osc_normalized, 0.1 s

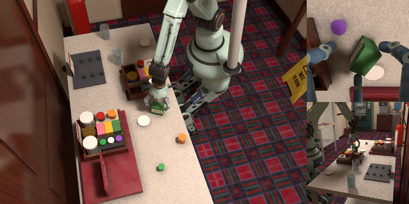R 303 296 69, 0 0 -100, 48 88 0, 83, tips 0 -50 146, 43 25 147, -43 25 146. Base. Camera 502 1058 1260, -12 -54 -83, -97 23 0

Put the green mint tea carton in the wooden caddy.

[0.000, 0.000, 0.000, 0.000, 0.000, 0.000, 0.01, 0.000, 0.076, 0.000, -0.067, -0.042, 0.000, 0.063, -0.040, 0.001, 0.000, 0.000, 0.000]
